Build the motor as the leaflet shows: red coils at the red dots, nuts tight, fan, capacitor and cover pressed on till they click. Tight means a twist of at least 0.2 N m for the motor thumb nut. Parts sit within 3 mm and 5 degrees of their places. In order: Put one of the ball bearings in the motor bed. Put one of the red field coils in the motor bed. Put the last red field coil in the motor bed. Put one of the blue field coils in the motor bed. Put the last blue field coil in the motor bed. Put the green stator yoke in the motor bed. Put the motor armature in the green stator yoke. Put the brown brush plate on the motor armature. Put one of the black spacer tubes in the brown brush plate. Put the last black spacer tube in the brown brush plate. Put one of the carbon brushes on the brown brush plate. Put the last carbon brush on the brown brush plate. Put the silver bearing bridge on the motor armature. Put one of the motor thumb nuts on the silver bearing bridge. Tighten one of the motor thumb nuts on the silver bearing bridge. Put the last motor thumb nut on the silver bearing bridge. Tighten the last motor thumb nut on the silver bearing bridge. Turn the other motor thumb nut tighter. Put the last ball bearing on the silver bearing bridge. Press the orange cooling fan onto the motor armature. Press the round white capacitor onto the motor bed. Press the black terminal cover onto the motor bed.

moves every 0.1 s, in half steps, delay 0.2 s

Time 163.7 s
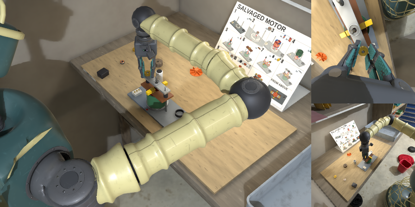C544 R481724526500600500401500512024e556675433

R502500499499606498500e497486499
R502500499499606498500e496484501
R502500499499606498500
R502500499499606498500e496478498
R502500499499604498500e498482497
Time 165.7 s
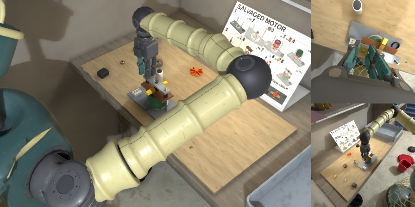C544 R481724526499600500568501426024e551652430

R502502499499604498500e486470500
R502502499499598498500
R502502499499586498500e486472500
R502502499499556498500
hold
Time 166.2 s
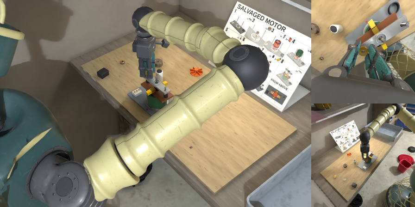C544 R481724526500600500468500405024e548643429

R502502499499504498500
hold
R502502499499500498515
R502502499500500500512
hold
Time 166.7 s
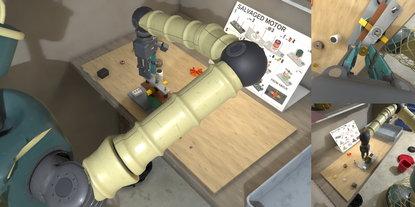C544 R481724526500600500445500416024e546641429

R500498500
R498498501499498498500
R498500501499476498500
R498500501498444501500e509522503
R500500500498420501500e517532501
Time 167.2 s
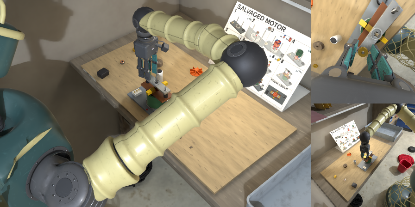C544 R482724526500600500445500416036e546641429

R502500499500404500500e516534502
R497500499500396500500
R497500499498394501500e512532504
R498498501498396501500e514534503
R503502501500396500500e513532501
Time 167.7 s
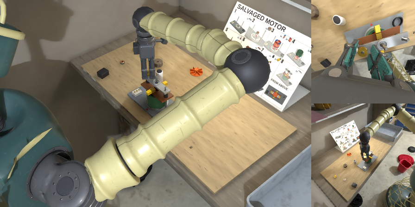C544 R482724526500600500517500402036e549648430

R500502500501396502500e512528499
R497500499498394501500e509528503
R498500501500394500500e508526504
R498500501500396500500e508526502
R499498498500396500500
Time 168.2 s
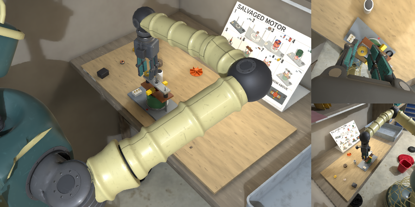C544 R482724526500600499592500460036e552656431

R499500498500394500500e505524504
R498500501500394500500e506528506
R500502500498396501500e507526503
R500500500498396501500e503522505
R500500500500394500500e506522501
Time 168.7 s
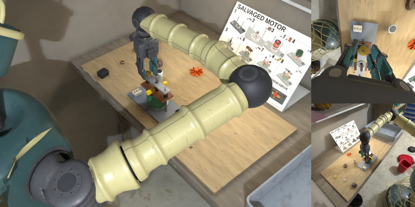C544 R481724526500600500584500555036e554663431

R498500501501394502500e504520502
R498500501500394500500e504520502
R500500500500394500500e504520502
R497500499500396500500e504520502
R500498500500396500500e502518503
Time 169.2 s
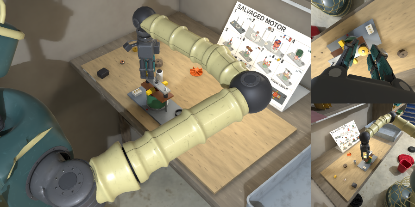C544 R482724526500600500500500600036e555668432

R500500500500394500500e502518503
R500502500500394500500e502520503
R498500501500394500500
R498500501498396501500e501516504
R497500499498402501500e502520503
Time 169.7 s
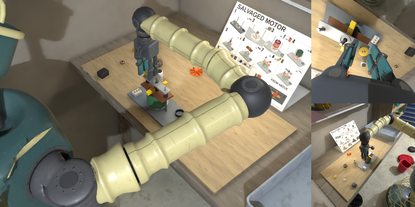C544 R482724526500600500423500563036e556674433

R500500500500412500500
R500498500500438500500e503510498
R499500498500472500500
hold
R500500500500500500500
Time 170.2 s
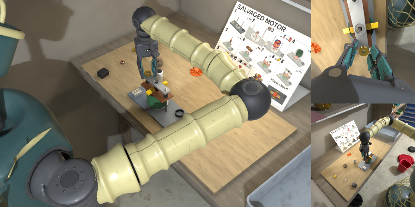C544 R482724526500600500403500476036e556677434

R498498501
hold
R500500500500500500479
hold
hold
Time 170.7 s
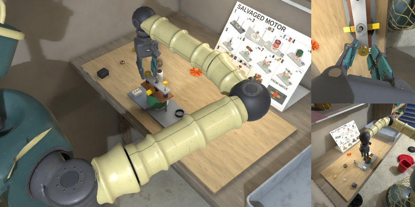C544 R481724526500600500404500473036e556677434

hold
hold
hold
R500498500500518500500
R500500500500548500500e501492497
R501500502500576500500e499488498
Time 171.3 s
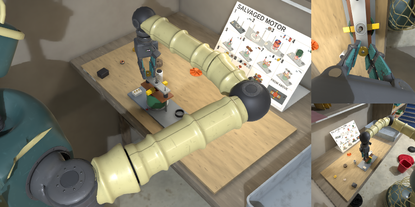C544 R481724526500600500404500473024e556678434

R501498502500594500500e499488498
R501498502499604498500
R501498502499606498500e499482496
R501498502501606497500e499484496
R503498501501606497500e498482497
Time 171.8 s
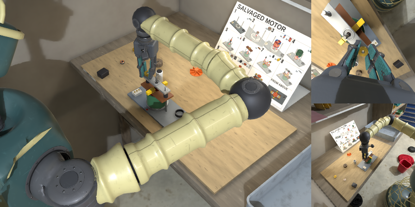C544 R481724526499600499409500542024e556674433

R503498501501606497500e498480497
R503498501501606497500
R503498501499606498500e496476498
R503498501499606498500e498482497
R503498501499606498500
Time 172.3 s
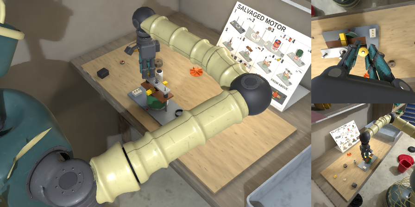C544 R481724526499600500475500597024e555669432

R502498499499606498500e495474496
R502498499499608498500e496480498
R502498499499608498500
R502498499499606498500e493474497
R502498499499606498500e493476497
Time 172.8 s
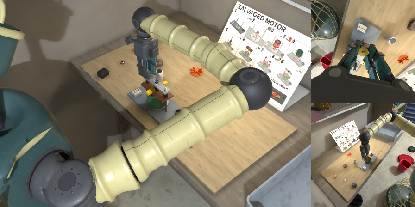C544 R481724526499600500574500567024e555664431

R502498499499606498500e493476497
R502498499499606498500e493474497
R502498499499606498500e492472498
R502498499499606498500e492470496
R502498499499606498500e491470497
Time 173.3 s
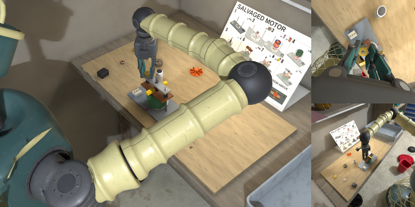C544 R481724527499600500599501485024e553658431

R502498499499606498500e489470498
R502498499499606498500e489468498
R502498499499606498500
R502498499499606498500e486466497
R502498499499602498500
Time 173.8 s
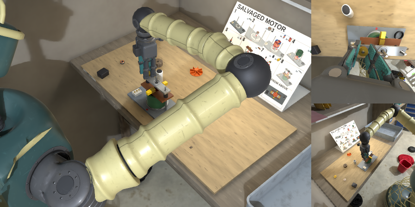C544 R481724526500600500542500409024e551650430

R502498499499592498500e487472499
R502498499499570498500
R502498499499536498500
hold
R502498499500502500500
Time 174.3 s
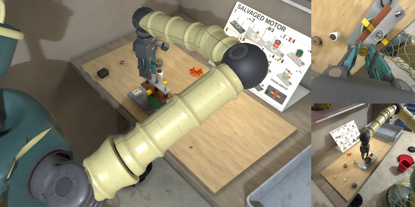C544 R481724526500600500450500414024e547642429

hold
hold
R500498500499500498515
R500498500499500498512
hold
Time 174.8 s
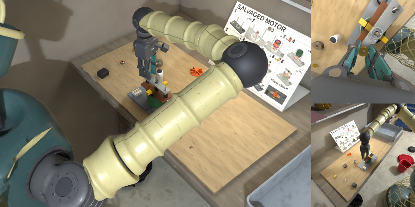C544 R481724526500600500445500416024e547642429

R500498500
hold
hold
R498480501500500500506
R497462507500494500500e498492497
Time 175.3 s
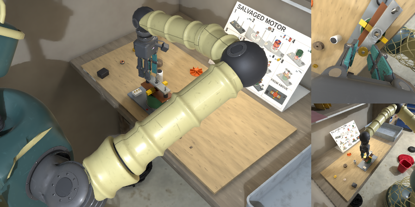C544 R482724526500600500445500416036e547641429

R490464536500472500500e488504525
R482486570500446500500e477518556
R475508596500426500500e468534582
R474524604500414500500e462546590
R474528604500410500500e457550591
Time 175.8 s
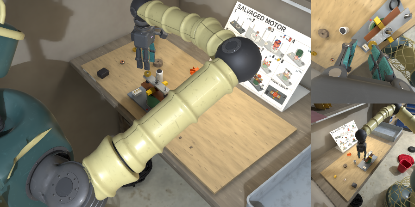C544 R479718537500600500470500404042e544642435

R473528607500410500500e454552589
R471528608503410501500e448552588
R473530607503410501500e445552580
R474528604503412501500e438552580
R474526604502412499500e430550578
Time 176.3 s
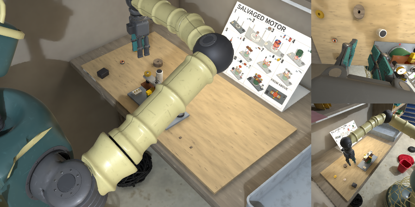C544 R473724562500600499543499410042e532655459

R474526604502412499500e423548576
R472528603503414501500e420548571
R474526602504416499500e413546568
R476526598504418499500e405546566
R476528593503420498500e397546559
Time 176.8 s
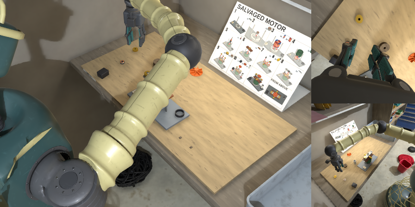C544 R466732593499600498598501478042e512669480

R477534588503424498500e388544556
R482538567503444498500e405542545
R490542536503474498500
R499532513
R502514503
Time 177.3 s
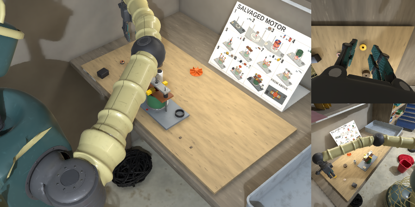C544 R461740614499600499593501537042e484682497

hold
hold
R502502499
R505516489
R508530480
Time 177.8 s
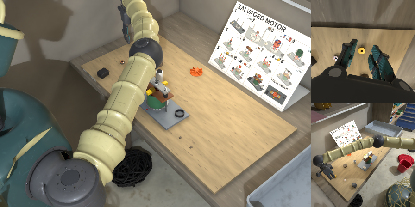C544 R461744616500600500592500540042e482684497

R512538478
R508542480
R504540488e520520494
R499532496e507524500
R500518500
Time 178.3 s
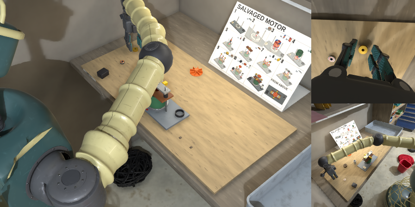C544 R463753611500600500592500540042e490686495

hold
hold
hold
R500500500500500500460
R500500500500500500460
R500498500500500500460
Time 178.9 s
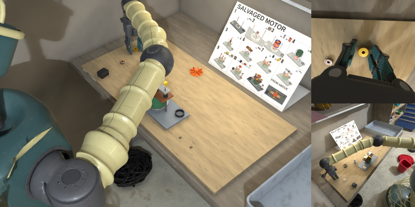C544 R463756611500600500592500540042e491689495

R499498498500500500469
hold
R500500500
hold
hold
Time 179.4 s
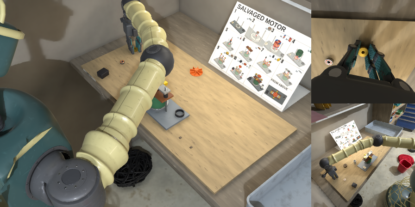C544 R463756611500600500592500540024e491689495

hold
R502478489500494500500
R508458473500484500500
R522448439500460500500
R530448408498438501500e610460438
R537446391498426501500e622464423
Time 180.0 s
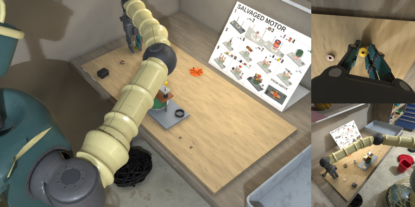C544 R463752608501600500589499545024e495686493

R537446386497424502500e611466421
R534446386497422502500e601468418
R534446386497422502500e591472417
R539446385496422501500e585478414
R539446385497422499500e578480414
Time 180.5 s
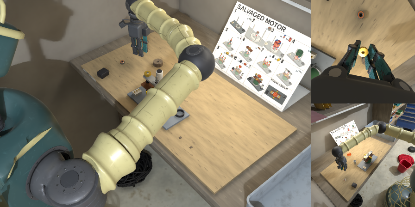C544 R472739580500600501544499590024e525675472

R537446386497420499500e573480411
R535444387497420499500e567484409
R535446387497422502500e563488407
R537448386496422501500e558488406
R537446386497422499500e554492404
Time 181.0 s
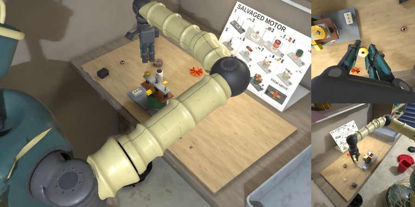C544 R481724550501600502472499596024e546669448

R535446387497422499500e550496402
R536446385497422499500e544496401
R537450386497422499500e540502401
R534462393497428499500e535506405
R529484403496436501500e530514412
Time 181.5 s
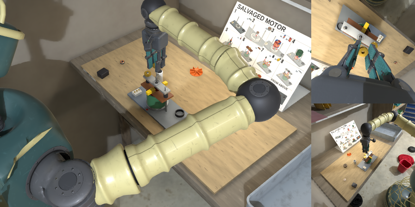C544 R491710519500600502416499553024e560667421

R521518431496462501500e523524437
R512548461498486501500e515530461
R504558485e509530482
R501550497e506524494
R499528498
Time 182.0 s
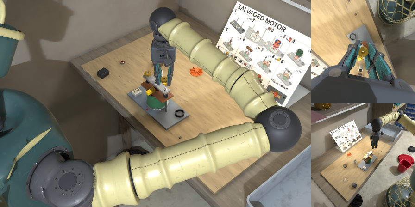C544 R498711497500600501401500512024e567672401

hold
hold
R498498501
hold
hold
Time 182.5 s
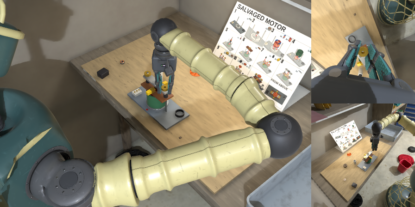C544 R498718496500600501401500512024e568676400

R501500516
R501502531
R501504538
R502504535
R502506521e494508521
R500510507
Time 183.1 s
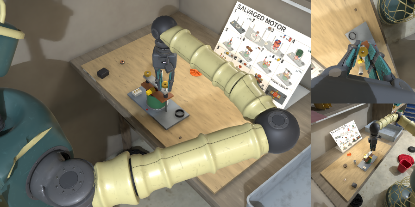C544 R498718502500600500401499512024e567675404

R498512501
R500512500
R500512500
R500512500
R498514501
